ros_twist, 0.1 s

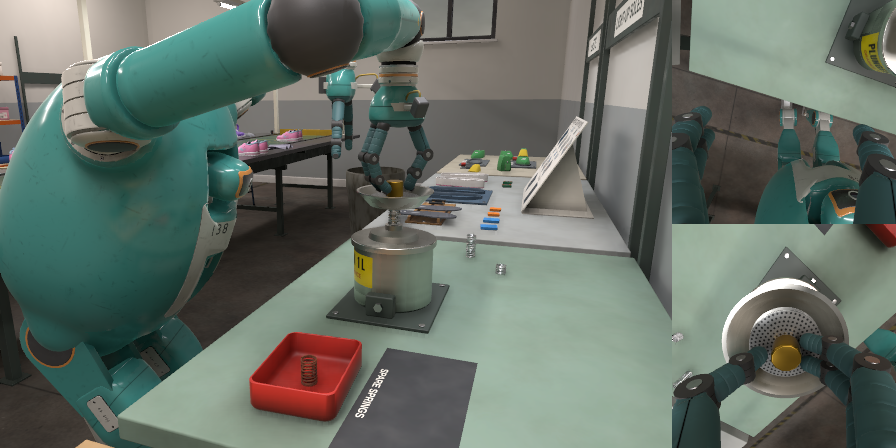R 449 -74 202, 0 0 -100, -88 -47 0, 29, tips 0 -24 145, 12 23 146, -12 22 146. L 340 135 238, -1 0 -100, 0 -100 0, 126, tips 0 75 146, 12 -74 146, -12 -74 146. Base. Camera 440 -880 333, -10 97 -24, 99 11 -1

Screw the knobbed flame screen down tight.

right_twist: {linear: {x: 0.000, y: 0.000, z: 0.000}, angular: {x: 0.03, y: 0.02, z: 0.03}}
right_gripper: {position: 0.030}
right_thumb: {thumb_x: 0.000, thumb_y: 0.000, thumb_z: 0.000}
right_index: {index_x: 0.000, index_y: 0.000, index_z: 0.000}
right_middle: {middle_x: 0.000, middle_y: 0.000, middle_z: 0.000}
left_twist: {linear: {x: 0.000, y: 0.000, z: 0.000}, angular: {x: 0.00, y: 0.00, z: 0.00}}
left_gripper: {position: 0.126}
left_thumb: {thumb_x: 0.000, thumb_y: 0.000, thumb_z: 0.000}
left_index: {index_x: 0.000, index_y: 0.000, index_z: 0.000}
left_middle: {middle_x: 0.000, middle_y: 0.000, middle_z: 0.000}
cmd_vel: {linear: {x: 0.000, y: 0.000}, angular: {z: 0.00}}
